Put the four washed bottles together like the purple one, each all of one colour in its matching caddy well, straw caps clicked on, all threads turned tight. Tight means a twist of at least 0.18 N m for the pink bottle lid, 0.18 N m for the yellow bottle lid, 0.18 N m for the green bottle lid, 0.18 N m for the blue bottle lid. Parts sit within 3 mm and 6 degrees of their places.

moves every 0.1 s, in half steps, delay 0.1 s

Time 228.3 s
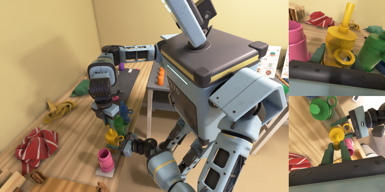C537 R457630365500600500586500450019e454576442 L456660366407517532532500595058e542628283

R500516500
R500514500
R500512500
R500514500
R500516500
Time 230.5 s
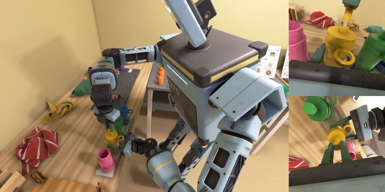C537 R457636365500600500586500450019e454579442 L456660367407517532532500595070e542628283

R500504500500500500517 L532502488
L555502480
R501496501 L569500475
R501482501e500484503 L568500465
R497468503e498476504 L555500456
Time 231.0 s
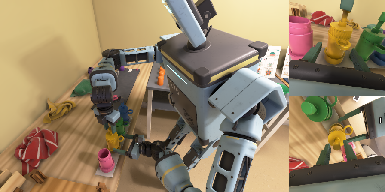C537 R457636365500600500586500450036e454578442 L469660362407518532532500595080e554627276

R488460516500502500500e498476518 L524500440
R478464538500504500500 L498502423
R463480563500504500500 L483498418
R452504584500504500500 L481502425
R448516592500504500500 L485500444e513472478
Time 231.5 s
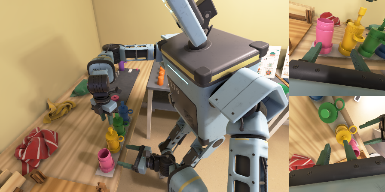C537 R451628376500600500585500447036e453575455 L472660343407518532532500595080e564618266

R447526593500504500540 L491498463
R448532592501504499540e511510581 L495500480
R451532592501504499537e516506577
R454534592e519510577
R457536595500502500500e522514575
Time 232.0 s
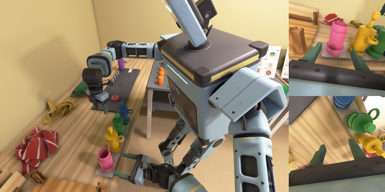C537 R437636402500600500583500444077e456578478 L470660335407518532532500595080e565615264

R460534596500504500500e526512571
R462534599e530508570
R468536599501504501500
R473536599501504501500
R476532599500504500500
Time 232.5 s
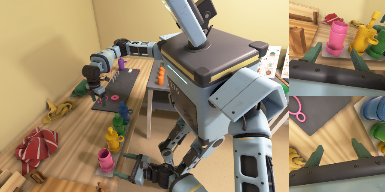C537 R427646429500600500581500442078e465581497 L471660336407518532532500595080e565615264

R479534602500504500500
R482534602500504500500
R487534603500504500500e538498549
R489532599
R493528587501502501500
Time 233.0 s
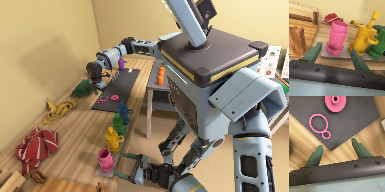C537 R422654455500600500579499439078e473582509 L471660336407518532532500595080e565615264

R496522568
R498512540500502500500
R499506520
hold
hold
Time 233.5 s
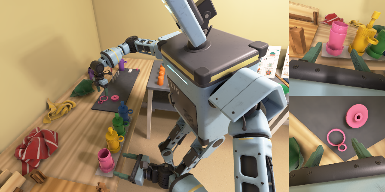C537 R421659471500600500578500438078e479583515 L471660336407518532532500595080e565615264

hold
hold
R497516500 L487500504
R496532501 L471502510
R499546501 L457502515
R499552501 L448502517
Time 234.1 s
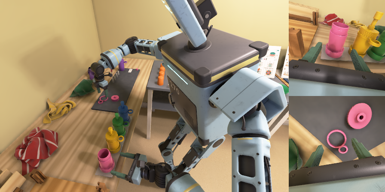C537 R420664471500600500578500438078e479584515 L466661337407517532532500595080e562616265

R500542500 L445500520
R500530500 L447498518
R500514500 L458500513
L470500511
L484500506
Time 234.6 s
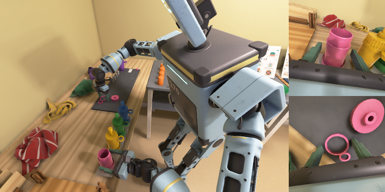C537 R420673471500600500578500438078e477588513 L453661341407517532532500595080e552619270

R500500500
hold
R500500500500500500480 L501500499500500500470
hold
hold
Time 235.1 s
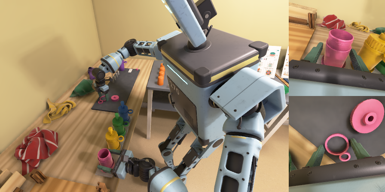C537 R420673471500600500578500438066e477588513 L452661342407517532532500595067e550620271

R500500500500500500492
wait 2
R500492500500498500500
R501484499500496500500 L500500500500500500490
R502480493500488500500
R502478482500478500500e495488497
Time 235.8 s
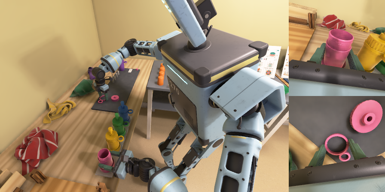C537 R421670471500600500580500440063e478587513 L452661342407517532532500595058e550620271

R505472458500470500500e486486488
R508466434500464500500
R512464414500466500500
R514466404500470500500
R512470400500474500500
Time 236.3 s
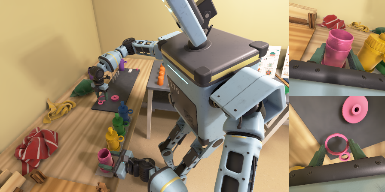C537 R423662454500600500594500466063e472585507 L452661342407517532532500595058e550619271

R512472400500476500500
R514472399500474500500e461494441
R514474402500474500500e459490437
R513472397499472499500
R514474399499468499500
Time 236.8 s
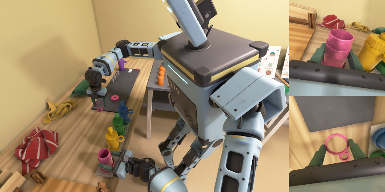C537 R426654426500600500600500491063e461584490 L452661342407517532532500595058e550620271

R512472400500466500500 L500500500
R514474399500466500500
R514474399499468501500e478488415
R514474399499470501500
R514474399500472500500
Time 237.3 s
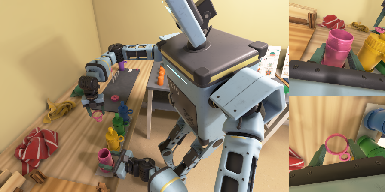C537 R430647401500600500598500519063e455583472 L452661342407517532532500595058e550620271

R515476400500474500500
R515472400499474501500
R521474401499474501500e502484407
R525476402500470500500
R528474405500466500500
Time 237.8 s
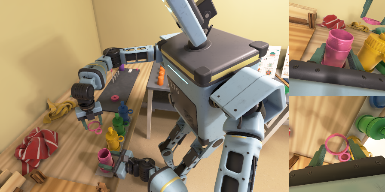C537 R435639370500600500588500547063e454579441 L452661342407517532532500595058e550619271

R532476412499464501500
R532480425499464501500
R530484446500468500500
R529490460500474500500
R536500462499474501500e512494468
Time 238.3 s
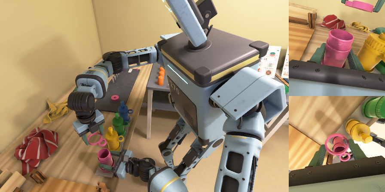C537 R443634351501600500570499571063e459578425 L452661342407517532532500595058e550619271

R545512457499472501500
R536530465500472500500
R521546478500474500500
R510542491500482500500
R501528499500492500500
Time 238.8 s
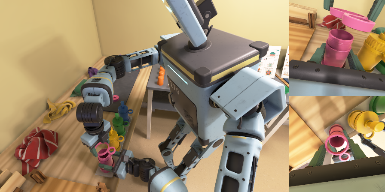C537 R452641341500600500548500588063e463581417 L452661342407517532532500595058e550619271

R500514500
hold
hold
R500506500
R501512499
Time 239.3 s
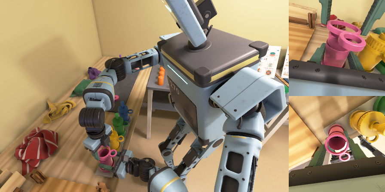C537 R452644341500600500546500589063e463583417 L452661342407517532532500595058e550619271

R501512499
R500512500
R500518500
R500524500
R500524500
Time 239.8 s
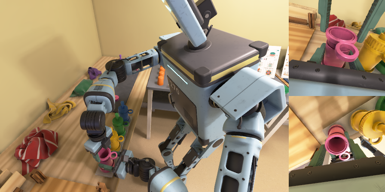C537 R452648341500600500546500589063e464585416 L452661342407517532532500595058e550619271

R500520500
R500512500
hold
hold
R500502500500500500515
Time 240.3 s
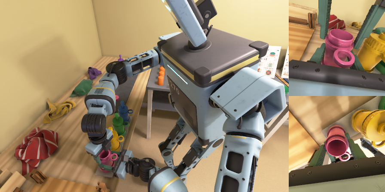C537 R452652341500600500546500589063e464587416 L452661342407517532532500595058e550619271

hold
hold
hold
R500490500
R500476500
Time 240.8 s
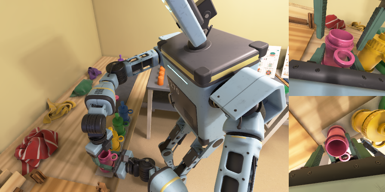C537 R452652341500600500546500589078e464587416 L452661342407517532532500595058e550619271

R496464504500498500500e493474507
R488454511500494500500e489468512
R476460521500492500500
R461478535500490500500
R456496553500486500500
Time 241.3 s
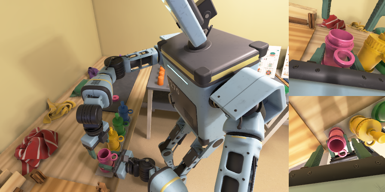C537 R447642345500600500541500591078e461581421 L452661342407517532532500595058e550619271

R462504569500482500500
R471508585500482500500
R482510597500482500500e475496595
R492510602500484500496
R495510602501488499500
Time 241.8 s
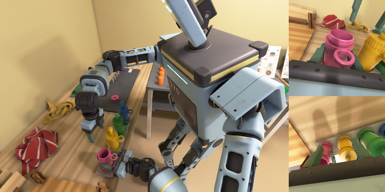C537 R440643366499600499527501596078e455581439 L452661342407518532532500595058e550619271

R497510605501490499500
R500510602501490499500
R503510602501490499500e508496598
R503510602500488500500e515494597
R503510602500486500500e522496596
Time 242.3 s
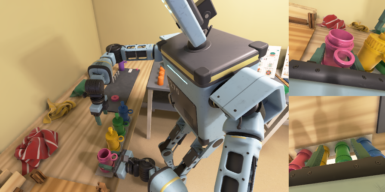C537 R440646398500600500515500599074e455581473 L452661342407517532532500595058e550620271

R503510602501486499500e528496594
R502512603501486499500
R502508603500486500500
R505510601500486500500
R503510602501488499500
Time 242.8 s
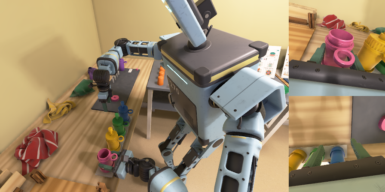C537 R441649424500600500503500600074e463581493 L452661342407517532532500595057e550619271

R503510602501490499500
R503510599500490500500
R502514601500488500500
R503516602500488500500
R502518595500488500500
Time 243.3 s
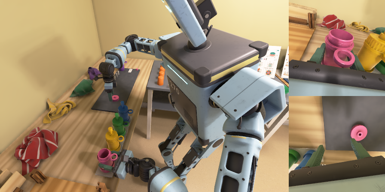C537 R442653455500600499490501600074e482580518 L452661342407517532532500595057e550619271

R502524589501484499500
R501524567500484500500
R501520537501486501500
R501512513501490501500
R501506504
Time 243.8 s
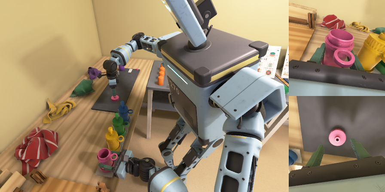C537 R442658470500600500478500598074e491580525 L452661342407518532532500595057e550619271

hold
hold
hold
R499516499
R499534499e488500492
R500548500e485506489
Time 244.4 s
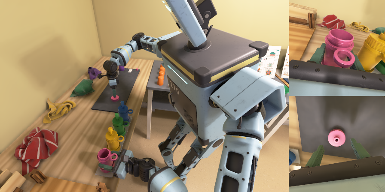C537 R442660470500600500477500597074e491580525 L452660342407517532532500595057e550619271

R499552499
R501546499
R500530500
R500516500
hold
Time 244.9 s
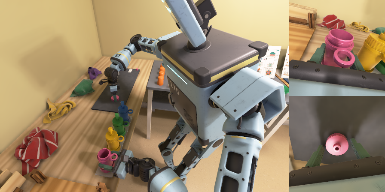C537 R442672470500600500477500597074e487582522 L452661342407518532532500595057e550620271

hold
R501500501500500500480
hold
hold
hold
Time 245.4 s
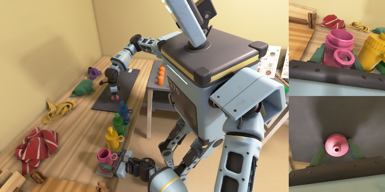C537 R442672470500600500477500597059e487583522 L452661342407517532532500595057e550620271

hold
R500500500500500500492
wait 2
R500490500
R499480496500498500500
R497474484500490500500
R495472464500482500500
R489468434500478500500
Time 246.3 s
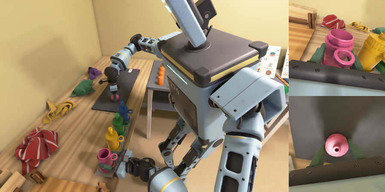C537 R442668468500600500472500596059e486582521 L452661342407517532532500595057e550620271

R486468410500478500500
R485470400501482499500e438500443
R486472397500484500500e437500433
R484476399500486500500e441500432
R484480399499488499500e444500426
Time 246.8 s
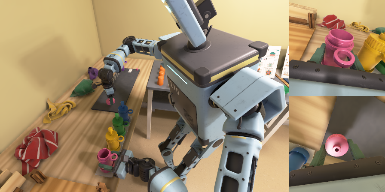C537 R438659442500600500455500589059e470582505 L451660342407517532532500595057e550619271

R484480396499486499500
R484478396499482501500
R486480397499482501500
R486480397500482500500
R484480396500482500500e468492405
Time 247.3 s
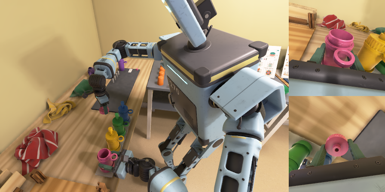C537 R434654416500600500444500583059e460583487 L452661342407517532532500595057e550620271

R484480396500482503500
R487478396500482503500
R490480396500484500500
R493478396500484500500
R500478395499484501500
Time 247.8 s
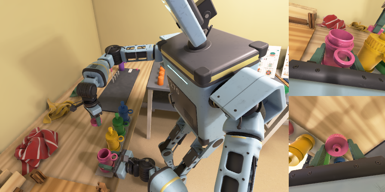C537 R431648384501600500429500571059e453582453 L452661342407517532532500595057e550619271

R507480397499482501500e508488401
R515480400499478501500
R532478404499474501500
R549482411500474500500
R566486427500478500500
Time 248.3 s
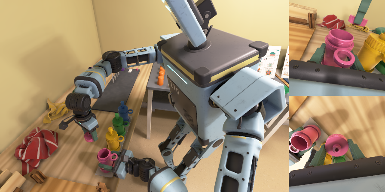C537 R436642356500600500416500554059e458580427 L452661342407517532532500595057e550620271

R578490440499482501500e517490456
R568498455499484501500
R548506470500486500500
R526512484501490499500
R507514496
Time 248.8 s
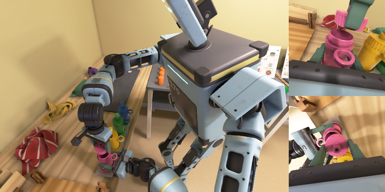C537 R452641343500600500409500541059e461579419 L452661342407517532532500595057e550619271

R501510501499498499500
hold
R500500500
hold
hold
hold
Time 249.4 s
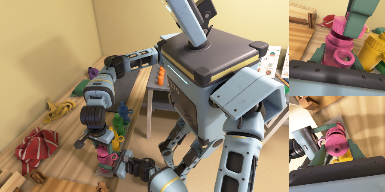C537 R453643343501600500408501539059e462580419 L452661342407517532532500595057e550619271

R496502493
R495506486
R498510489501500501500
R499510496
R500510500
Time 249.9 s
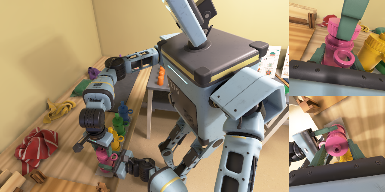C537 R452645341500600500408500539059e463581416 L452661342407517532532500595057e550619271

R499512501
R500514500
R500512500
R500508500
L500500500500500500500
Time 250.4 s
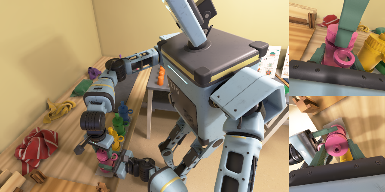C537 R452648341500600500408500539059e463583416 L452661342407518532532500595058e550619271

hold
hold
R500502500500518500500
R500502500500540500500
R500502500500564500500e499498501
R500502500500586500500
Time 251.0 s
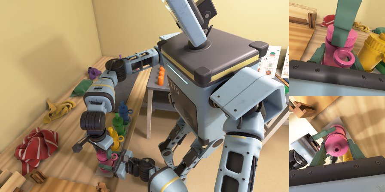C537 R452648341500600500418500557059e464583416 L452661342407518532532500595057e550619271

R500502500500602500500
R500502500500610500500e500502500
R500502500500612500500
R499502499500612500500
R499502499500610500500e501500499
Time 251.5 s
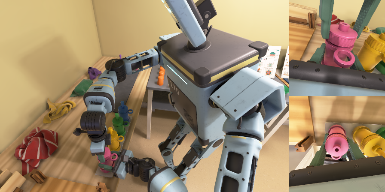C537 R452648341500600500513500599059e463584416 L452661342407518532532500595057e550620271

R499502499499610499500
R499502499499610499500
R500502500500610500500e500502500
R500502500500612500500
R499502499499612499500
